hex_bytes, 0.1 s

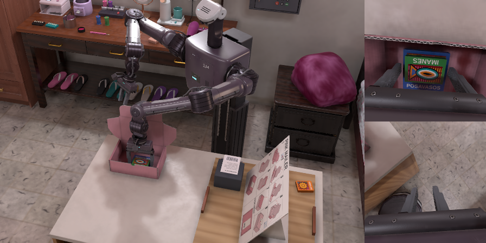R -295 1315 1787, -27 95 -16, -67 -7 74, 30. L -184 1418 1441, -1 100 -9, -98 1 21, 98. Base. Camera 1450, 1 63 78, 100 -1 0

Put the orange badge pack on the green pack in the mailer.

800800800800800800B9380A8037EF8008008001B2800800800
